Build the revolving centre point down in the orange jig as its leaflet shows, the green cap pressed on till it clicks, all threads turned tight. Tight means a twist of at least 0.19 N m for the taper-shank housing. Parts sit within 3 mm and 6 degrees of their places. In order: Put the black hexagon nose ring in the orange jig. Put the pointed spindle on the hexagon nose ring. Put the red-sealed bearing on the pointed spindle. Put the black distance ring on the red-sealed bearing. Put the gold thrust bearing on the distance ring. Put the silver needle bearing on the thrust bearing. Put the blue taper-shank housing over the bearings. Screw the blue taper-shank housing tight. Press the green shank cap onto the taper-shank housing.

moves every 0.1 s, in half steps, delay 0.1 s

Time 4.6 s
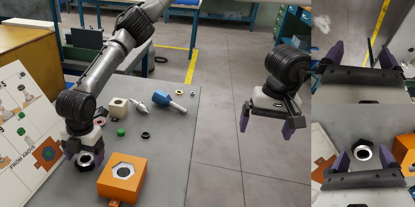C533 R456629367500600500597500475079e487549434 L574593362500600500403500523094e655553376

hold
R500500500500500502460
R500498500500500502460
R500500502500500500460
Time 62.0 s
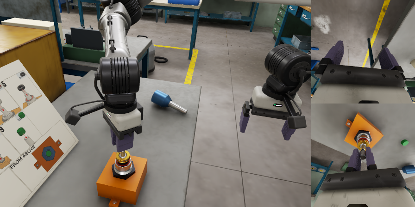C533 R486599351500600499448500585018e478533430 L574593362500600500403500523094e655553376

R500532500
R500526500
R500514500
R500508500
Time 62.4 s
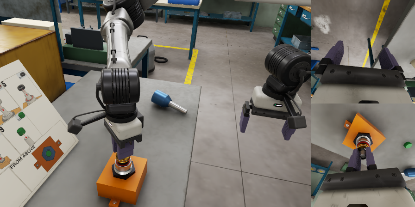C533 R486604351500600499447500585018e480536429 L574593362500600500403500523094e655553376

hold
hold
R500500500500500500516
hold
hold
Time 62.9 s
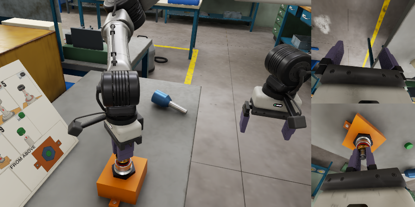C533 R486606351500600499447500585018e480536429 L574593362500600500403500523094e655553376

hold
R500500500
hold
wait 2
R500494500
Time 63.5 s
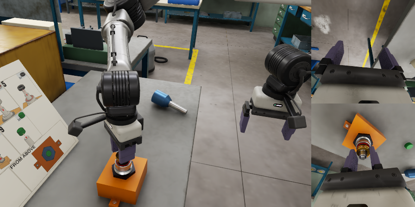C533 R486606351500600499447500585034e480536429 L574593362500600500403500523094e655553376

R500486500
R500468502
R501452508500502500500
R508446533498508504500
